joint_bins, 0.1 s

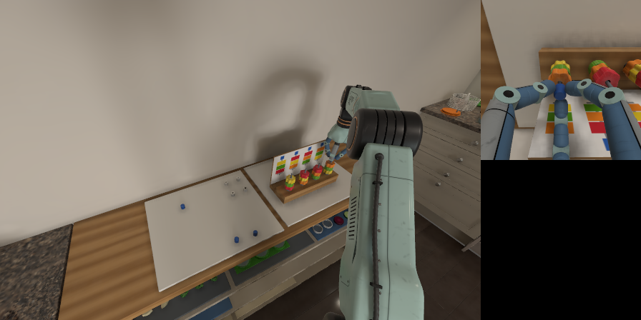R joints 46 47 54 4 75 -106, 451 -466 146, 0 0 -100, 51 86 0, 16, tips 0 -17 146, 12 8 145, -14 9 145. Torso joints 308. Base. Head -27 39. Camera 46 171 662, 69 -35 -63, -45 -89 0

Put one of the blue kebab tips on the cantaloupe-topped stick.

128 128 125 128 131 128 39 128 128 128 129 129 128 128 128 128 128 128 128 128 128 128
